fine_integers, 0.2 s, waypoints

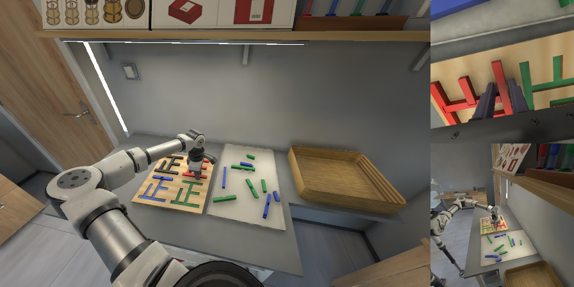R 721 112 32, 0 0 -100, -99 11 0, 24. Base. Head 3 38. Camera 256 5 599, 79 4 -62, 5 -100 0
72086,11244,3180,-20890,23429,55,2401,0,0,0,519,6636

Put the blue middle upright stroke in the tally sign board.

71991,11139,4080,-20892,23410,80,2401,55,-49,1,519,6637
